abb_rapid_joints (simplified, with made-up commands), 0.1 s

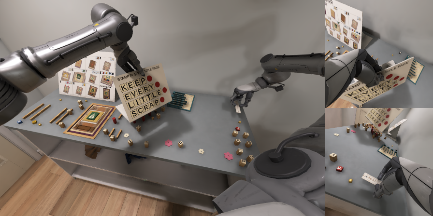R joints 41 103 -68 74 155 -66 -82, 426 -683 49, -9 11 -99, 69 72 2, 6, tips 17 35 123, 19 66 124, 7 48 72, -11 44 64. L joints 96 16 -60 75 83 -84 102, 654 -211 259, -37 -48 -80, -86 -16 49, 0, tips 17 -41 133, 24 -54 135, 6 -54 133, -11 -52 131. Torso joints 647. Base. Head -28 41. Camera 130 -44 533, 66 -35 -66, -47 -88 0
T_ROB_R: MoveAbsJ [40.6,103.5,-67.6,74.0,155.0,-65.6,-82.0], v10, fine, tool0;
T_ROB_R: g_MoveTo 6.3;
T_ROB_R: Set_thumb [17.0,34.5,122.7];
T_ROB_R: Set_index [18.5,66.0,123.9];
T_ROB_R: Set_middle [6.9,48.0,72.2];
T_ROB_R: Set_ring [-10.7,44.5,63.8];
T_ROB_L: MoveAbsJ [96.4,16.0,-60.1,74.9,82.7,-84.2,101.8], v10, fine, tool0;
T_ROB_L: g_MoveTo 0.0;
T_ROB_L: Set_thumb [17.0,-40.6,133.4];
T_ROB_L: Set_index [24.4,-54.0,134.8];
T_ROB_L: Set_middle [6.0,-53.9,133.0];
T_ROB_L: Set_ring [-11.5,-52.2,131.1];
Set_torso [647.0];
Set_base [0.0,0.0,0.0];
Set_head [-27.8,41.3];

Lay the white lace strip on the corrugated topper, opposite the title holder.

T_ROB_R: MoveAbsJ [42.9,107.3,-65.5,86.5,151.3,-60.3,-75.4], v500, fine, tool0;
T_ROB_R: g_MoveTo 0.0;
T_ROB_R: Set_thumb [17.1,39.0,121.5];
T_ROB_R: Set_index [19.2,61.3,122.0];
T_ROB_R: Set_middle [6.9,47.6,72.5];
T_ROB_R: Set_ring [-10.7,44.5,63.7];
T_ROB_L: MoveAbsJ [96.4,15.9,-60.1,74.8,82.7,-84.3,101.7], v10, fine, tool0;
T_ROB_L: Set_thumb [11.0,-71.6,118.4];
T_ROB_L: Set_index [20.0,-33.0,123.1];
T_ROB_L: Set_middle [5.4,-48.7,129.3];
T_ROB_L: Set_ring [-11.1,-45.6,127.7];
Set_base [0.0,-0.1,0.0];
Set_head [-27.9,41.3];
